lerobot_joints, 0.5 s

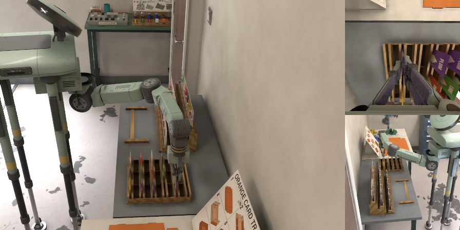R joints 21 106 92 70 75 93 9, 566 -517 97, 0 0 -100, -99 17 0, 5. Torso joints 608. Base. Camera 222 -1566 1108, 24 81 -54, 97 -26 4
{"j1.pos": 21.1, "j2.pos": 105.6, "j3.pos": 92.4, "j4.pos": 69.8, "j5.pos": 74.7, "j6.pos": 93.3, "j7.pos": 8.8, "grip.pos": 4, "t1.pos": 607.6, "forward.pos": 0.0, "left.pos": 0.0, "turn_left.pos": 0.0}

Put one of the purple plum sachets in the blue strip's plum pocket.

{"j1.pos": 21.5, "j2.pos": 107.4, "j3.pos": 91.2, "j4.pos": 68.2, "j5.pos": 73.5, "j6.pos": 95.3, "j7.pos": 9.5, "grip.pos": 0, "t1.pos": 607.8, "forward.pos": 0.0, "left.pos": -0.1, "turn_left.pos": 0.0}
